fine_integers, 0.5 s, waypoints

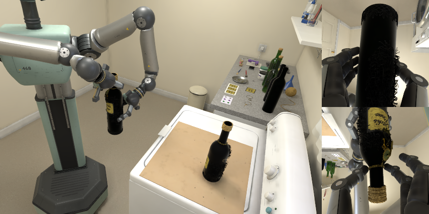R 361 325 295, -64 42 -64, -55 -84 -1, 33, tips 0 -24 144, 23 58 147, 0 26 149, -23 58 147. L 352 326 135, 35 -81 -47, 92 40 -1, 67, tips 0 45 145, 23 -39 147, 0 -39 147, -23 -36 147. Camera 1198 233 731, -78 31 -54, 31 95 8
36143,32514,29485,-25332,7485,11807,3262,0,-2431,14442,2303,5803,14673,0,2601,14927,-2303,5802,14673,35208,32621,13472,11697,18006,-7137,6657,0,4480,14491,2303,-3881,14678,0,-3948,14687,-2303,-3620,14672

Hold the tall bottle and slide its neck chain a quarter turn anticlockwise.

36149,32477,29441,-25359,7523,11803,4004,0,-2829,14441,2303,5795,14681,0,2900,14926,-2303,5795,14681,35135,32608,13579,11723,17964,-7072,5163,0,2116,14125,2303,-2403,14482,0,-2372,14490,-2303,-2503,14454
